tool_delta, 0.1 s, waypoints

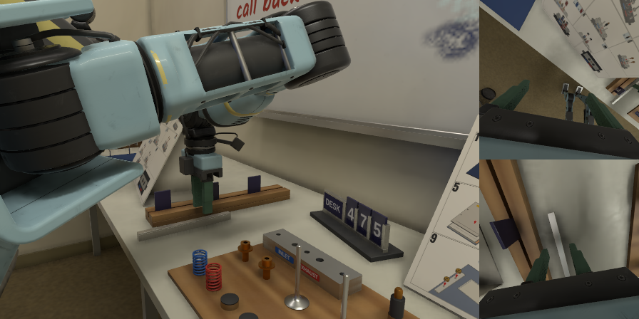R -83 274 732, 1 100 0, 52 -1 -85, 40. L -421 29 988, 0 100 0, 83 0 -56, 110. Base. Camera 322, 0 23 97, 100 0 0

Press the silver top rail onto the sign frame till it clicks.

R500501500501501499500 L500500500 B499500500
